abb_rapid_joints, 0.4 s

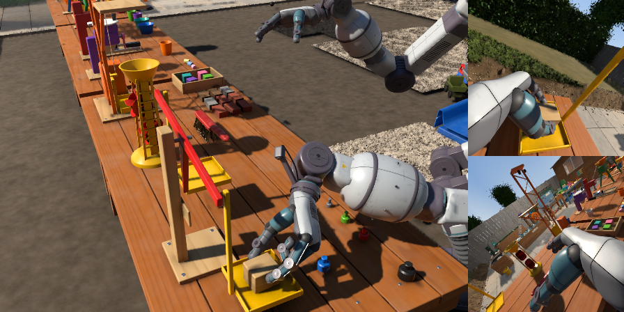R joints 66 19 -23 122 33 -67 81, 756 41 327, 20 88 -42, 97 -23 -2, 119, tips 21 -14 152, 30 130 154, 6 130 155. L joints 32 33 24 101 -27 -89 136, 554 826 86, 53 62 -58, 76 -65 0, 28, tips 22 -24 153, 22 -89 155, 9 -56 79. Torso joints 276. Camera 374 1413 694, 33 -80 -50, -93 -36 -3
T_ROB_R: MoveAbsJ [66.0,18.6,-23.5,122.1,32.9,-67.5,81.2], vmax, fine, tool0;
T_ROB_R: g_MoveTo 119.0;
T_ROB_R: Set_thumb [21.3,-13.5,151.9];
T_ROB_R: Set_index [30.0,129.5,153.6];
T_ROB_R: Set_middle [5.7,130.2,154.5];
T_ROB_L: MoveAbsJ [32.1,33.0,23.7,101.4,-26.6,-88.6,135.6], vmax, fine, tool0;
T_ROB_L: g_MoveTo 28.5;
T_ROB_L: Set_thumb [21.8,-23.6,153.1];
T_ROB_L: Set_index [22.0,-89.1,154.8];
T_ROB_L: Set_middle [8.8,-55.8,78.5];
Set_torso [275.6];

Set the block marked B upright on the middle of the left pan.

T_ROB_L: MoveAbsJ [32.1,32.9,23.7,101.6,-26.7,-88.7,135.6], vmax, fine, tool0;
T_ROB_L: g_MoveTo 31.9;
T_ROB_L: Set_thumb [21.2,-21.2,153.2];
T_ROB_L: Set_index [21.9,-91.0,154.9];
T_ROB_L: Set_middle [8.8,-55.8,78.4];
